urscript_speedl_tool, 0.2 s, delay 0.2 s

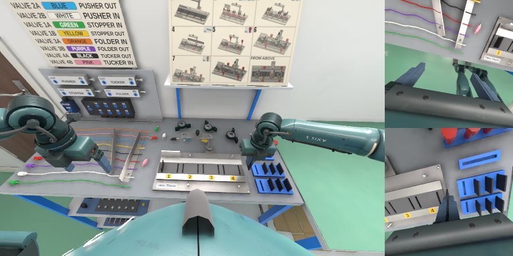R 236 491 304, 1 100 0, 100 -1 -3, 3. L -317 377 213, 0 100 0, 100 0 -3, 110. Base. Head 2 44. Camera 564, 0 70 72, 100 0 0

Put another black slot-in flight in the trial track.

speedl(in_tool([-0.004, -0.236, -0.002, 0.00, 0.00, 0.00]), a=5) # right
rq_move(254) # right
speedl(in_tool([0.000, 0.000, 0.000, 0.00, 0.00, 0.00]), a=5) # left
rq_move(0) # left
set_base([0.000, 0.000, 0.00])
set_head([0.00, 0.00])
